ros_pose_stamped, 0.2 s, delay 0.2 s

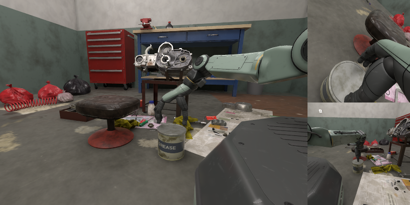R 418 371 159, 1 0 -100, 5 100 0, 91, tips 19 1 149, 27 112 150, 5 112 150, -16 112 145. Camera -202 313 380, 95 21 -22, 22 -98 0
pose: {position: {x: 0.4178, y: 0.3713, z: 0.1585}, orientation: {x: 0.023, y: 1.000, z: -0.001, w: 0.003}}
gripper: {position: 0.0912}
thumb: {thumb_x: 0.0193, thumb_y: 0.0012, thumb_z: 0.1485}
index: {index_x: 0.0268, index_y: 0.1115, index_z: 0.1499}
middle: {middle_x: 0.0050, middle_y: 0.1115, middle_z: 0.1500}
ring: {ring_x: -0.0163, ring_y: 0.1120, ring_z: 0.1454}

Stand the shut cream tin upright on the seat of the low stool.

pose: {position: {x: 0.4032, y: 0.3869, z: 0.1581}, orientation: {x: 0.071, y: 0.995, z: -0.028, w: 0.061}}
gripper: {position: 0.1152}
thumb: {thumb_x: 0.0192, thumb_y: -0.0150, thumb_z: 0.1465}
index: {index_x: 0.0269, index_y: 0.1269, index_z: 0.1480}
middle: {middle_x: 0.0050, middle_y: 0.1278, middle_z: 0.1491}
ring: {ring_x: -0.0163, ring_y: 0.1274, ring_z: 0.1445}
